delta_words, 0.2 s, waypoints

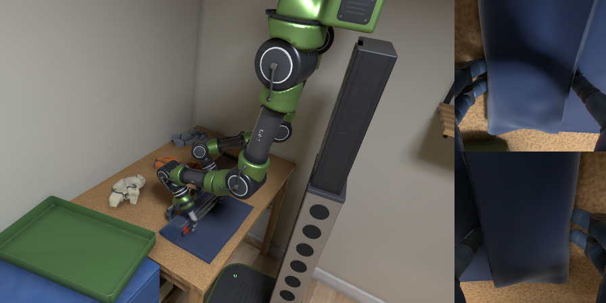R 32 917 1074, 0 100 0, -87 0 49, 87, tips 0 -54 145, 12 50 147, -12 50 147. L -69 918 896, 0 100 0, 87 0 -50, 86, tips 0 52 145, 12 -50 147, -12 -51 147. Base. Camera 939, 7 52 85, 99 -13 0

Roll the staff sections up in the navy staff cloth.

R left 2 away 2 close 4t500493500i500488500m500488500 L left 4 down 1 away 2 close 6t500505500i500512500m500512500 B500500500
